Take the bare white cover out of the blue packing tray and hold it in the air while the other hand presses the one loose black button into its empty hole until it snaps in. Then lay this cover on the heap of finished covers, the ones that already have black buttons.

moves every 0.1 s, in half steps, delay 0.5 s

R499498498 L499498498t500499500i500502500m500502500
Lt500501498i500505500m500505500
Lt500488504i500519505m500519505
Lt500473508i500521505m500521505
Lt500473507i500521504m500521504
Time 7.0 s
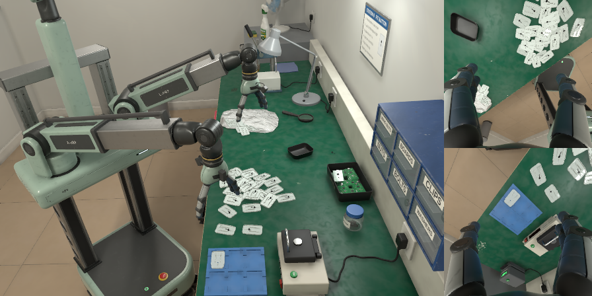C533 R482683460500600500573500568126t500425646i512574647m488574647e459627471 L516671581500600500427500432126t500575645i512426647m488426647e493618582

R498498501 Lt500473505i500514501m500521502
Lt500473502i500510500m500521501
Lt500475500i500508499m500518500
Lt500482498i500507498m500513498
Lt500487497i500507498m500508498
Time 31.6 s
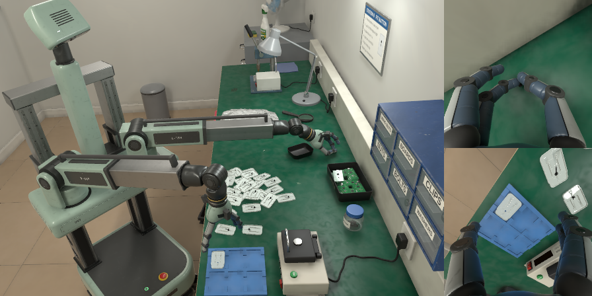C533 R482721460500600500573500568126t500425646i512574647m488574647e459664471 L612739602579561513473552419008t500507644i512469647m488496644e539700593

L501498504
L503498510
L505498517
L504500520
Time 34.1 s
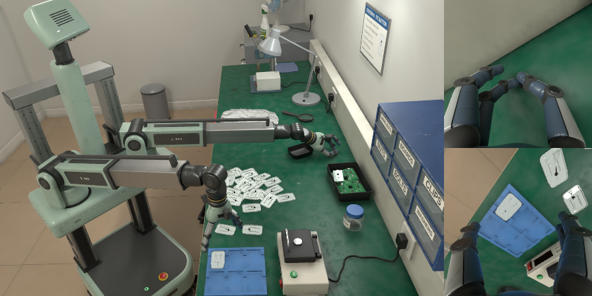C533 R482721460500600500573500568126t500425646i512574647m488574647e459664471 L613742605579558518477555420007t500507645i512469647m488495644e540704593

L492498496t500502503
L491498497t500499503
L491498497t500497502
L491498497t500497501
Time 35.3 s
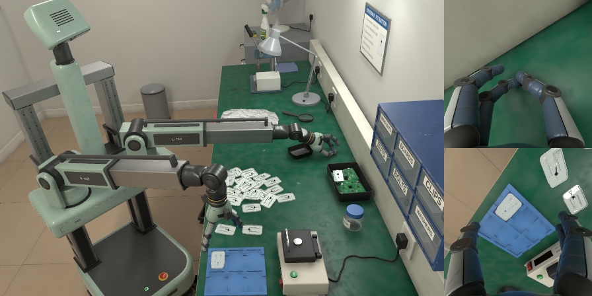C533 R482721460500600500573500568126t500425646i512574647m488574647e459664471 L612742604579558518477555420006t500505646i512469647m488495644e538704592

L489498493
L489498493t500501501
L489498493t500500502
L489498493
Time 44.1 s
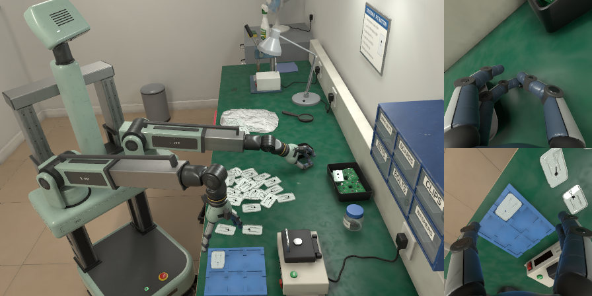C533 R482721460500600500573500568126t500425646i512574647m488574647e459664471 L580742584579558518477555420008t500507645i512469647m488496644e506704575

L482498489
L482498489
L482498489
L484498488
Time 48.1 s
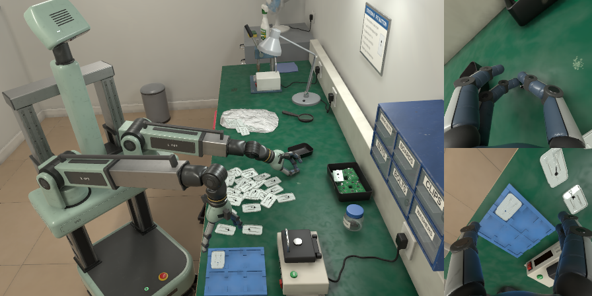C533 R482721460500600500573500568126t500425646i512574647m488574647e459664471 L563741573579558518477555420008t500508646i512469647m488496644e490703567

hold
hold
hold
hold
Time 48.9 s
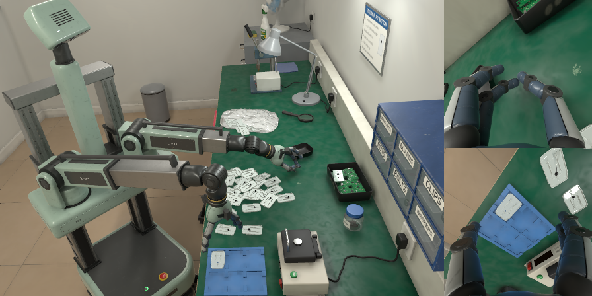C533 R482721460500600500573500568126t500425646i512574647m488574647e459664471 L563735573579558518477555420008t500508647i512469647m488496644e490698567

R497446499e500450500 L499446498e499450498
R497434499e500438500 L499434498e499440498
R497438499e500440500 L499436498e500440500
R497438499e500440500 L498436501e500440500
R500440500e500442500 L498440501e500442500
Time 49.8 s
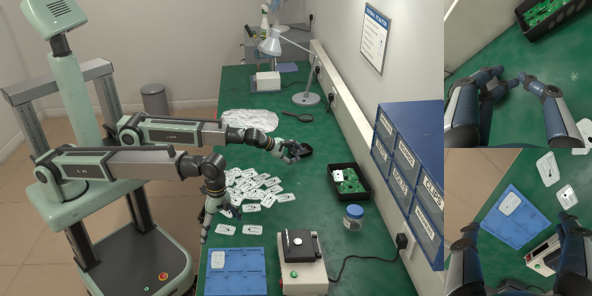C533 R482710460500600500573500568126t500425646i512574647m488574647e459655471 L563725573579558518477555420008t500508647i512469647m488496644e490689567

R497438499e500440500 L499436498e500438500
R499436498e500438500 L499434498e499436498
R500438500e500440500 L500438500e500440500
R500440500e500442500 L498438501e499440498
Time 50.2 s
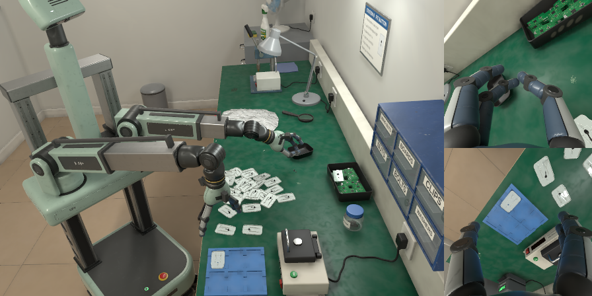C533 R482702460500600500573500568126t500425646i512574647m488574647e459646471 L563716574579558518477555420008t500508647i512469647m488496644e490681568

R498444501e500446500 L498444501e500446500
R498452501e500452500 L498452501e500452500
R497466499 L499466498
hold
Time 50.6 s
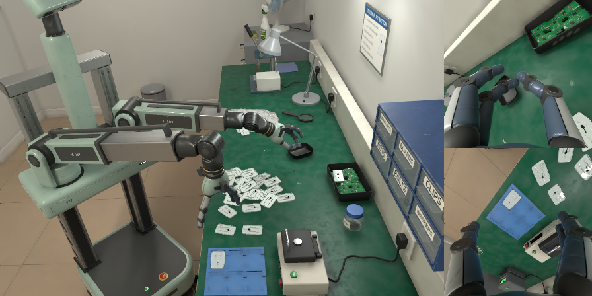C533 R482692460500600500573500568126t500425646i512574647m488574647e459637471 L563707573579558518477555420008t500508647i512469647m488496644e490671567

R499492498
hold
hold
L498496501
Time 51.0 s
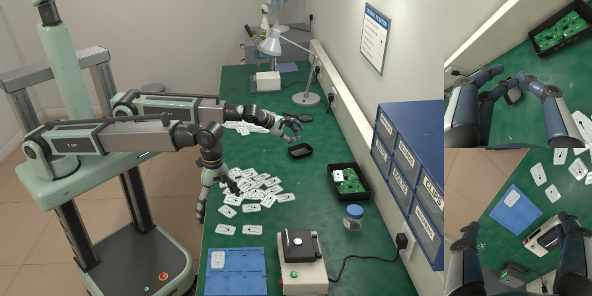C533 R482684460500600500573500568126t500425646i512574647m488574647e459629471 L563699574579558518477555420008t500508647i512469647m488496644e490662568

hold
hold
hold
hold
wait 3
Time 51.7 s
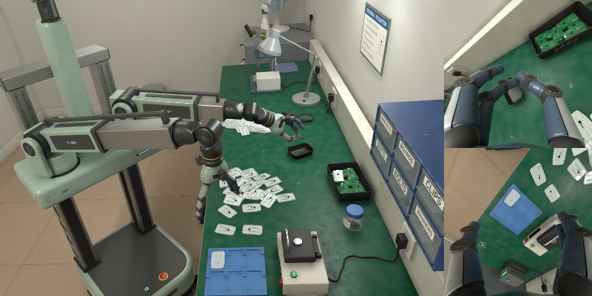C533 R482683460500600500573500568126t500425646i512574647m488574647e459626470 L563697573579558518477555420008t500508647i512469647m488496644e490660567

hold
Lt500503502i500497501m500497502
Lt500519506i500487503m500480507
Lt500543505i500477503m500464508
Lt500551500i500465500m500443502
Lt500545495i500468497m500447496
Lt500531493
Lt500516495
Lt500508497
hold
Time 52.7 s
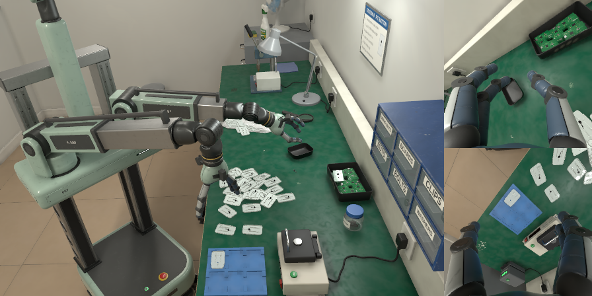C533 R482683460500600500573500568126t500425646i512574647m488574647e459626470 L563697573579558518477555420055t500535653i512453650m488472652e490660568

R499500498499500498500t500511500i500488500m500488500 L494498494501500502500t500490500i500512500m500511500
R502504493498502494500t500512500 L486502483501502504500t500488500i500512500
R508514479493504485500t500511499i500489499m500489499 L471506461500506508500t500489499i500511499m500510499
R515524460487506473500t500508499i500490499m500490499 L453512437502512514500t500493499i500510499m500509499
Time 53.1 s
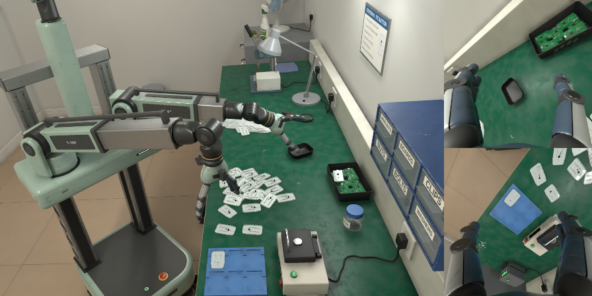C533 R482683460500600500573500568126t500425646i512574647m488574647e459626470 L563697573579558518477555420126t500573646i512427647m488427647e490660567

R521532445482508462500t500506500i500489500m500489500 L438516415502516518500t500494500i500511500m500510500
R521532435478508457500t500506500i500488500m500488500 L426518398503518522500t500494500i500512500m500511500
R523526432477510453500t500506500i500488499m500488499 L419520389503520524500t500494500i500512499m500512500
R522516430476510451500t500507500i500488495m500488495 L416522386504522526500t500493499i500512494m500511497
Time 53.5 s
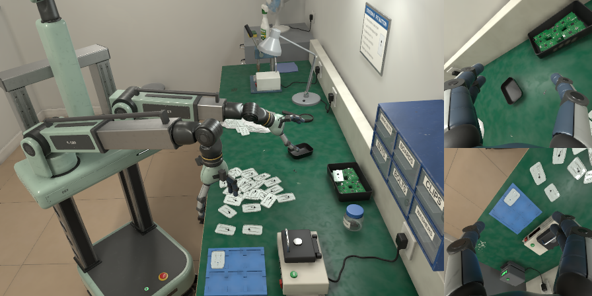C533 R482683460501600499574500568110t500435646i512563647m488563647e459626470 L562698572579559517476555420110t500564646i512437647m488437647e490660567

R518508429476510451500t500508500i500488489m500488489 L413524385505524528500t500493499i500512489m500511492
R516500430474510451500t500509500i500487486m500487486 L413524385505524528500t500492500i500512486m500513487
R512492431474510451500t500509496i500496493m500496493 L415524384505526528500t500491497i500504494m500510487
R509486430472510452500t500509493i500496494m500496494 L416524386505526528500t500491493i500504494m500504493
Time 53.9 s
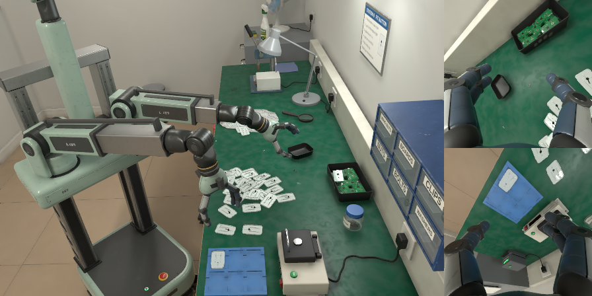C533 R486688452519598490575492565090t500443646i512550647m488550647e453631469 L553701560574566512465553423090t500556646i512450647m488448647e485659561

R506478431472510452500t500509489 L415524384505526528500t500491490m500502496
R504470432472510452500t500507491 L415524384507526527500t500492490
R500464433472510452500t500504494 L415524384507528527500t500496494
R497458436472510452500t500503495 L415524384507530527500t500497495
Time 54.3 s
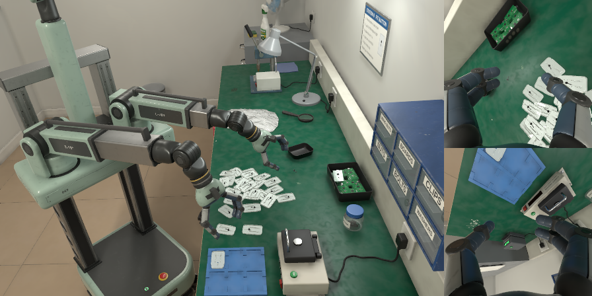C533 R489689441542588477575481563064t500453646i512533635m488533635e443638467 L540705542565576506449549430065t500548645i512466634m488465637e478658550

R493452437472510452500t500503496 L415524384507530527500t500498496
R490446440470510453500t500501501i500499499m500499499 L415524384507530527500t500499501i500501500m500501499
R489442445471508455500t500499502i500501500m500501500 L415526384507530529500t500497502i500503499m500503499
R489438453469508455500t500501499i500501500m500501500 L415526384509532529500t500499500i500499500m500500499
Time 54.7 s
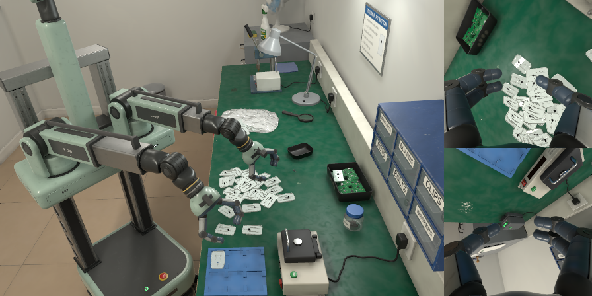C533 R491686430560571463573471562050t500464634i512531631m488531631e434644466 L527709524554584500433543439050t500536634i512469631m488468631e473657539

R493434464469506455500i500501500m500501500 L415526384509532529500t500499497i500499500m500499500
R497432478469504453500 L415524384508534527500
R500428487469502453500 L417524383508534527500
R500428494467500454500 L417524383508534527500
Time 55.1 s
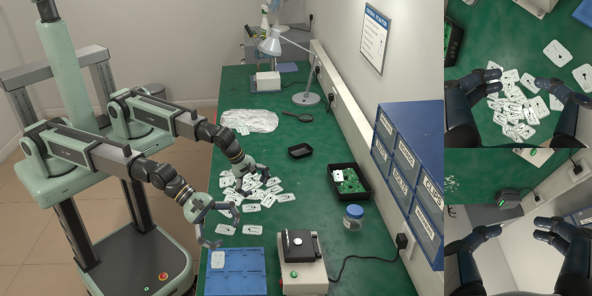C533 R491679420573548451568463564047t500466632i512531630m488531630e426649464 L514713506542591496419535452048t500534632i512469631m488469630e469657526

R497428499467500456500 L417526383508534527500
R494428502467500456500 L415526384510536526500
R487428500467500456500 L418528387510534526500
R482430495467502456500 L422530392510534524500
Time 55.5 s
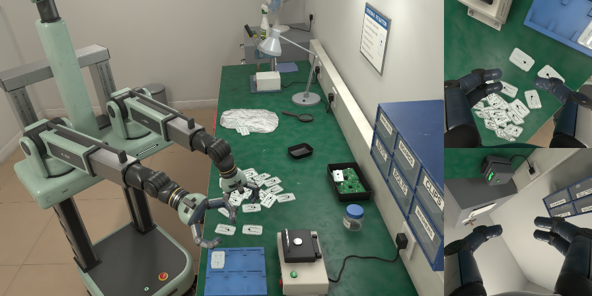C533 R490668414579521443560458568047t500468630i512532631m488532631e422654464 L501717488527596494408524468047t500532630i512469630m488469630e467658511

R471432486467504454500 L436540409509528520500
R460436479469506455500 L451550432505522517500
R450438476469506455500 L468554458
R446440475469508455500 L483548478
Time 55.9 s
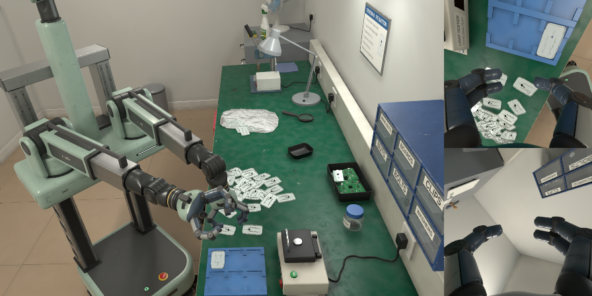C533 R490657414581492442550457575047t500468630i512532630m488532630e420659464 L488722470513599496402512487047t500532629i512469630m488469630e465660495

R442446476467508456500 L493534492
R438452477467508456500 L497520499
R435458481465508456500
R432464484465508456500
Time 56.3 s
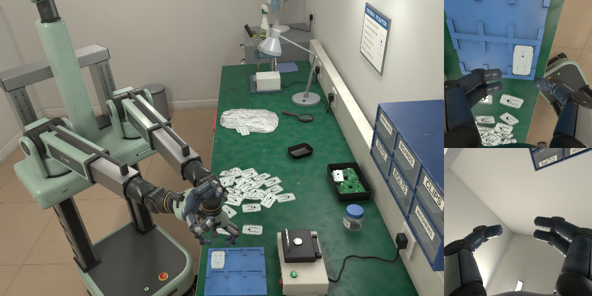C533 R486646412575464444542460581047t500468630i512532630m488532630e420664462 L478728457502600500400502502047t500533629i512469630m488469630e463664479

R431472486465508456500
R430478491463506457500
R426486492464506459500
R425492496462506460500
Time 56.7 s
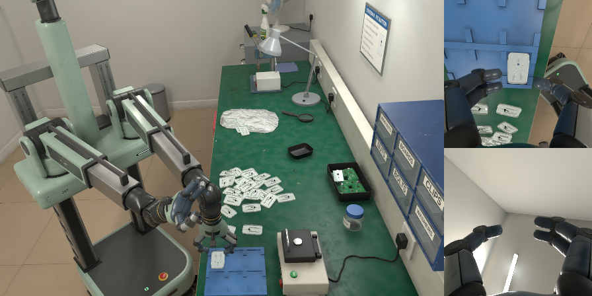C533 R477637408561439450536465586047t500468630i512532630m488532630e420669456 L476734455500600500400500504047t500533629i512469630m488469630e463670476

R424502499462508460500
R423512501462508460500
R424520505462508460500
R423528508462506460500
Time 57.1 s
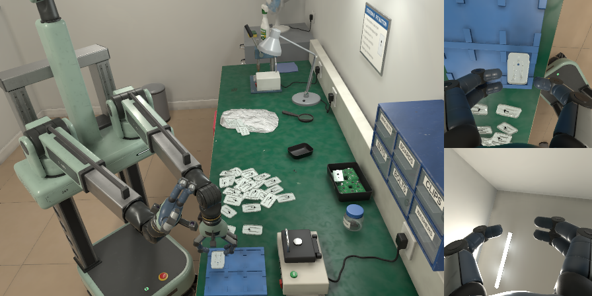C533 R466632406544419461533473591047t500468630i512532630m488532630e420676448 L476734455500600500400500504047t500533629i512469630m488469630e463670476

R429530508466506465500
R444528507470504472500
R458524507479504479500
R468520506483502485500
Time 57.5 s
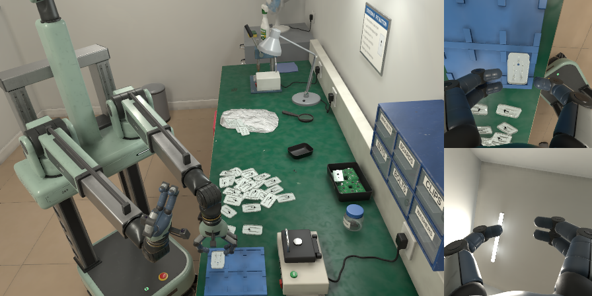C533 R453632406524406477532485594047t500468630i512532630m488532630e421683439 L476734455500600500400500504047t500533629i512469630m488469630e463670476

R477514505488502487500
hold
hold
hold
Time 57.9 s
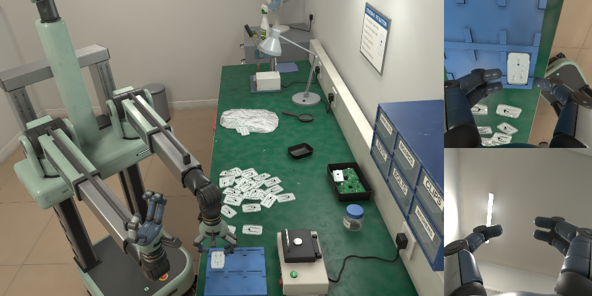C533 R443637408507400493533496594047t500468630i512532630m488532630e422690430 L476734455500600500400500504047t500533629i512469630m488469630e463670476

hold
hold
hold
R499496503
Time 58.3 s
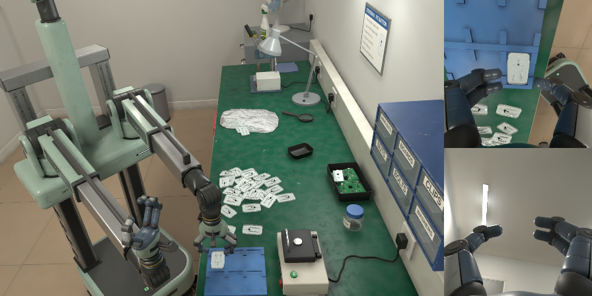C533 R439639409500400500533500594047t500468630i512532630m488532630e423693427 L476734455500600500400500504047t500533629i512469630m488469630e463670476

L501498502
R499494503
hold
hold
R500498500
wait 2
L500512500
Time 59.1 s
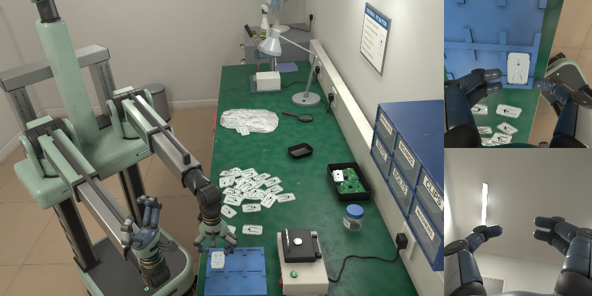C533 R439639409500400500533500594047t500468630i512532630m488532630e423693427 L476734455500600500400500504047t500533629i512469630m488469630e463670476

L500526500
L502544499
L502552499
L503546501
L501534502
hold
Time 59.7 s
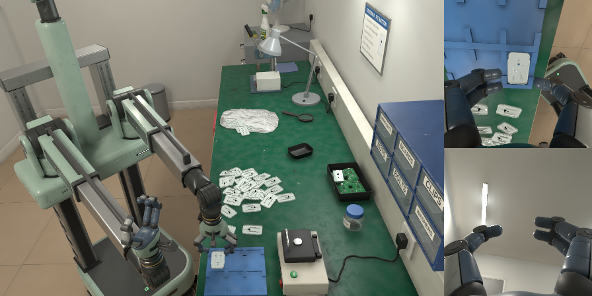C533 R439639409500400500533500594047t500468630i512532630m488532630e423693427 L477734455500600500400500504047t500533629i512469630m488469630e463670476

hold
hold
hold
L500500500
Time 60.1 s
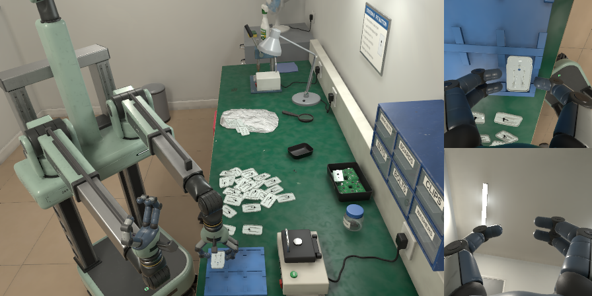C533 R439639409500400500533500594047t500468630i512532630m488532630e423693427 L477741455500600500400500504047t500533629i512469630m488469630e463676476

L500502500
L500504500
L498506501
L498506501
L498508501
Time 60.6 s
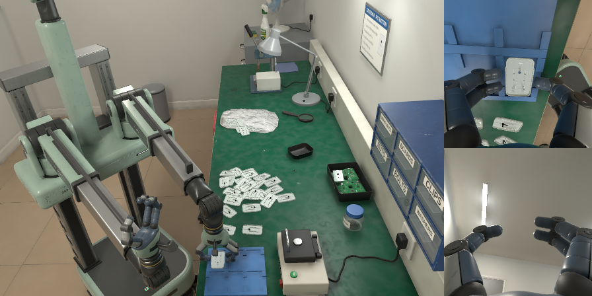C533 R439639409500400500533500594047t500468630i512532630m488532630e423693427 L477744455500600500400500504047t500533629i512469630m488469630e463678476

L498508501
L500498500i500500501
hold
Li500500502
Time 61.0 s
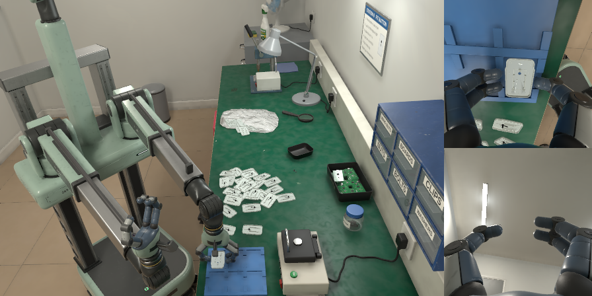C533 R439639409500400500533500594047t500468630i512532630m488532630e423693427 L477745455500600500400500503047t500533629i512469630m488469630e463679476

hold
Li500499502
hold
Lt500496500i500505500m500505500
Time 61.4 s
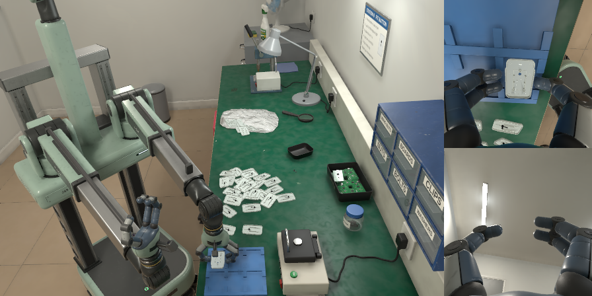C533 R439639409500400500533500594047t500468630i512532630m488532630e423693427 L477745455500600499400500503047t500532629i512469629m488469630e463679476

Li500505500
L498500501t500493500i500505500
Li500505500m500505500
Lt500501500i500505500m500504500
Lt500500499i500502500m500501500
Lt500496498i500503499m500502499
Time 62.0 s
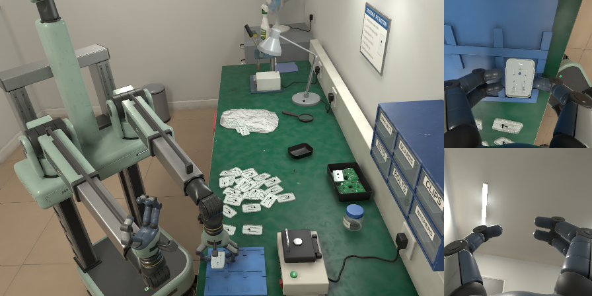C533 R439639409500400500533500594047t500468630i512532630m488532630e423693427 L477745455500600500400500503043t500531629i512470631m488471630e463679476

Lt500492497i500503498m500503498
Li500504498
Lt500492497i500506498m500505498
hold
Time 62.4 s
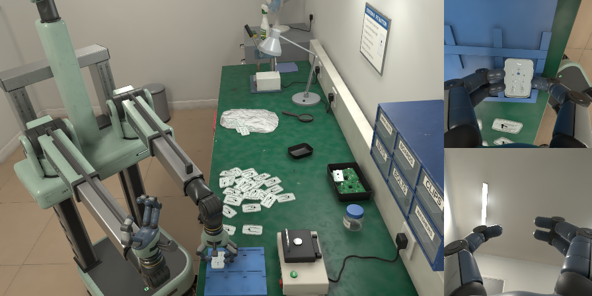C533 R439639409500400500533500594047t500468630i512532630m488532630e423693427 L477745455500600500400500504038t500529630i512474631m488474631e463679476

hold
L500492500
L500484500
L500462500500502500500
L500440500500504500500
L497418499500512500500
L493404498500522500500
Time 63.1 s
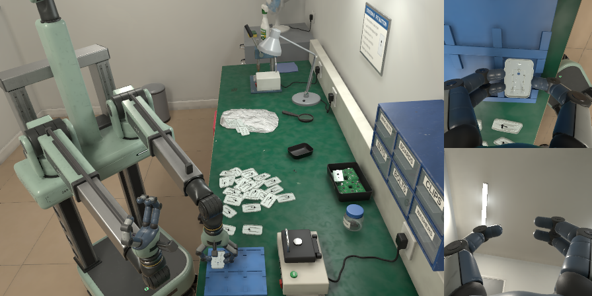C533 R439639409500400500533500594047t500468630i512532630m488532630e423693427 L477745455500600500400500504038t500529630i512474630m488474630e463679476

L491400497500534500500
L488400495500544500500
L486400496500550500500
L486400494500552500500
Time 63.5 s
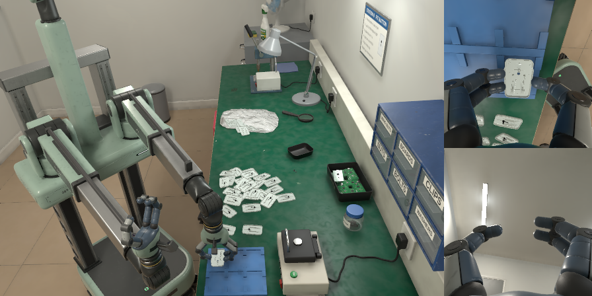C533 R439639409500400500533500594047t500468630i512532630m488532630e423693427 L477741455500600500400500504038t500529630i512474630m488474630e463676476

L486402494500554500500
L486402494502554499500
L486402494503554501500
L486402494503554501500
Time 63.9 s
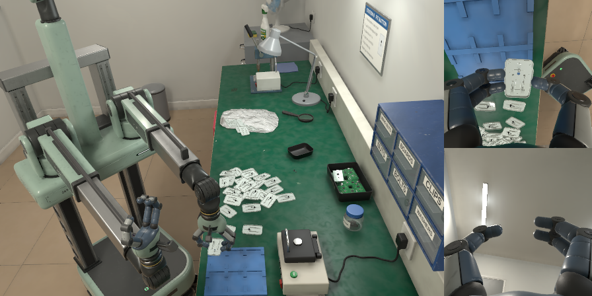C533 R439639409500400500533500594047t500468630i512532630m488532630e423693427 L476726455500600499402500519038t500529630i512474630m488474630e462663476

L486402494501554502500
R501500502 L484404495500554500500
R503508510500498500500 L484402495500554500500
R508520518500496500500 L484402495500554500500
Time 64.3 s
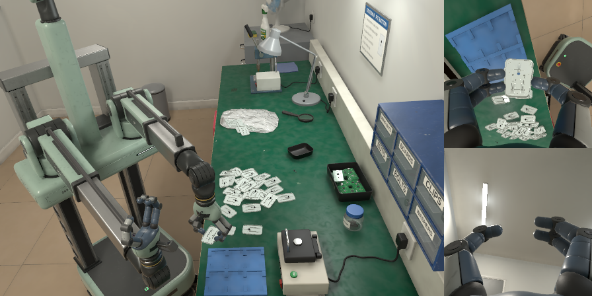C533 R439639409500400500533500594047t500468630i512532630m488532630e423693427 L473711454500600499411501545038t500529630i512474630m488474630e460651475

R516542537500494500500 L486402494500554500500
R523562554500490500500 L486402494500554500500
R530578570500488500500 L486402494500554500500
R536582581500486500500 L486402494500554500500
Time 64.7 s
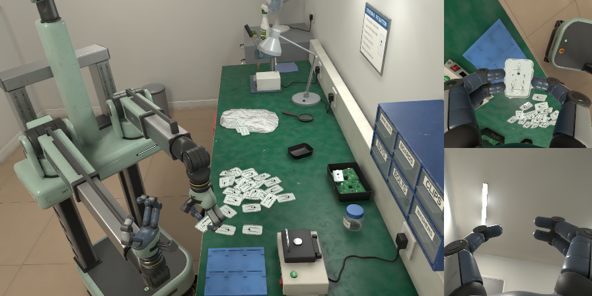C533 R439639409500400500533500594047t500468630i512532630m488532630e423693427 L471697453500600500427500569038t500529630i512474630m488474630e459639474

R548572592500482500500 L486402494500554500500
R556554598500480500500 L486404494500552500500
R568534604500478500500 L486404494500552500500
R573516607498476501500 L486410494500548500500
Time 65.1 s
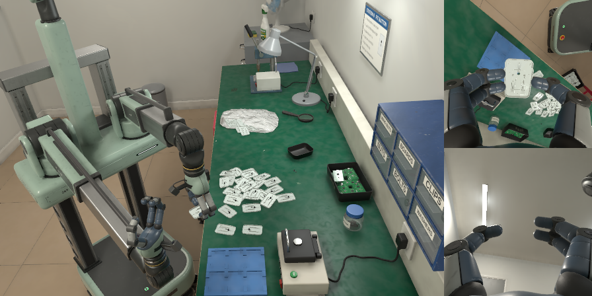C533 R441644413500400500531500595047t500468630i512532630m488532630e424697430 L469682452500600500450500587038t500529630i512474630m488474630e457626473

R575506606498476501500 L488426495500540500500
R572500603498478501500 L488446495501530502500
R557498583500482500500 L494474500t500496499i500503499m500504499
R541498563500486500500 L498496501500510500500m500503500
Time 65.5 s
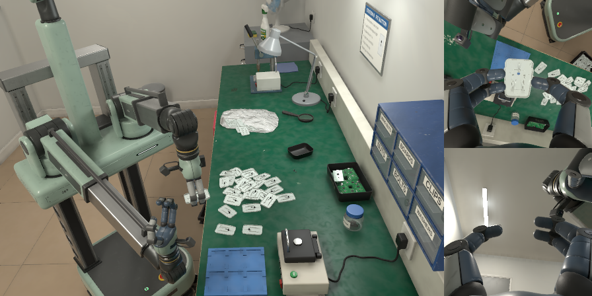C533 R447656426500400499522499597047t500468630i512532630m488532630e430707442 L467667451500600500477500597038t500529630i512474630m488474630e455613472

R524498536 L500512500500504500500t500500503i500503502m500503502
Lt500499502
Lt500497502i500503502m500503502
L498502501t500496501i500504501m500504501
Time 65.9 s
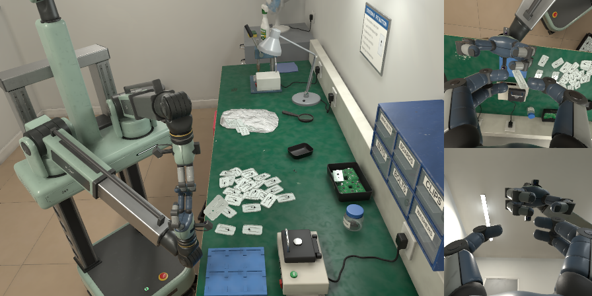C533 R458658442500400500510500599047t500468630i512531630m488532630e439709455 L465655450500600500500500600026t500522627i512479629m488478629e454603471

Lt500496500i500505500m500505500
L500498500t500496500i500505500m500505500
Li500505500m500505500
Lt500497500i500505500m500505500
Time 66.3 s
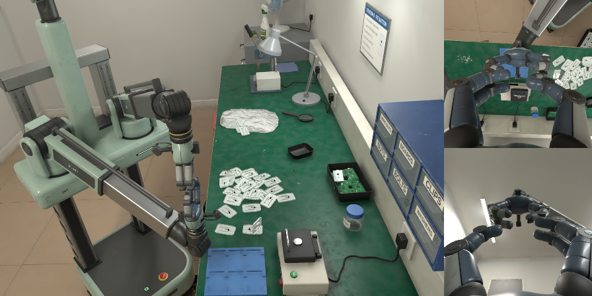C533 R464658450500400499504499600047t500468630i512531630m488532630e444709462 L465655450500600500504500600022t500521629i512482630m488481630e454603470

Lt500497500i500505500m500505500
Lt500496500i500505500m500505500
Lt500496500i500505500m500505500
Lt500504500i500493500m500494500
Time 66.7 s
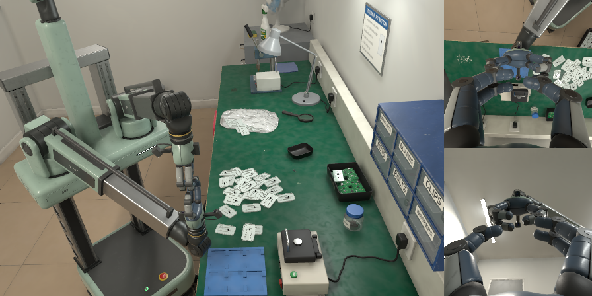C533 R464658450500400500504500600047t500468630i512531630m488532630e444709462 L464656450500600500504500600013t500516629i512486631m488486631e453604470

L498492501t500517500i500479500m500480500
L501486504t500521500i500480500
R496498493500502500500 L512480513i500482500m500482500
R488498483500504500500 L529480525
